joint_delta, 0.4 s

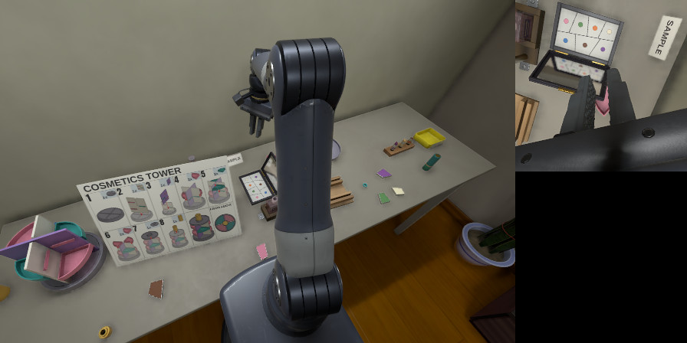R joints 15 38 68 8 81 -140, 541 -95 256, -9 17 -98, 84 54 2, 15. Torso joints 521. Base. Camera 11 123 760, 57 -24 -78, -39 -92 0

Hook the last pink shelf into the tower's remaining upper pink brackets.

R592598417501521427500 B500500500
